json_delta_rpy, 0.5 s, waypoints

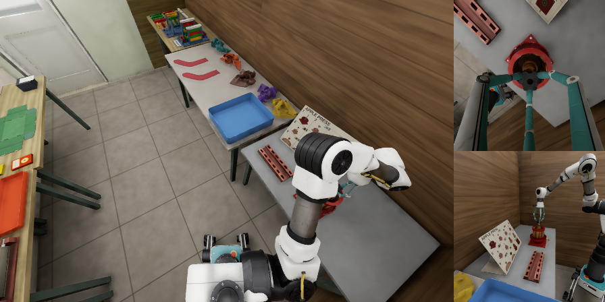R 365 -566 254, 0 0 -100, -70 -71 0, 33, tips 0 -22 199, 21 13 199, -19 11 199. Base. Camera 117 -11 1046, 52 -1 -85, -3 -100 0

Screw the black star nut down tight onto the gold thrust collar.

{"arm": {"position": {"x": 0.5, "y": 0.1, "z": 3.3}, "rotation": {"roll": 0.0, "pitch": -0.2, "yaw": 0.5}, "grip": 0.10, "thumb": {"thumb_x": 0.0, "thumb_y": 24.1, "thumb_z": -8.2}, "index": {"index_x": -30.0, "index_y": -19.7, "index_z": -13.7}, "middle": {"middle_x": 30.9, "middle_y": -18.7, "middle_z": -13.7}}, "base": {"forward": 0.1, "left": 0.7, "turn_left": 0.0}}
